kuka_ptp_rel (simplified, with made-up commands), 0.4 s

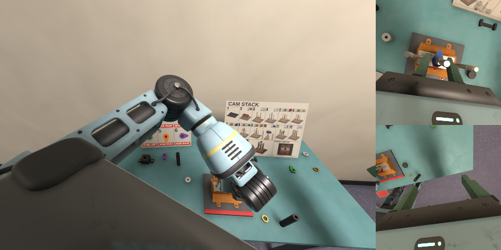R joints 126 56 -109 95 -75 91 13, 469 -347 314, 4 3 -100, 40 -92 -1, 104. L joints 106 -1 -119 108 66 -83 -40, 378 0 99, 45 22 -86, 42 -91 0, 39. Torso joints 513. Base. Camera 93 39 597, 68 35 -65, 46 -89 0

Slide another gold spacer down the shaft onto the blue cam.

R: PTP_REL {A1 -8.14, A2 -4.09, A3 -0.98, A4 -11.45, A5 -4.62, A6 -14.92, A7 -2.24}
R: GRIP(91.5)
L: PTP_REL {A1 5.41, A2 2.94, A3 5.88, A4 4.02, A5 6.33, A6 -2.80, A7 -2.52}
L: GRIP(43.7)
SET_torso({t1 1.1})
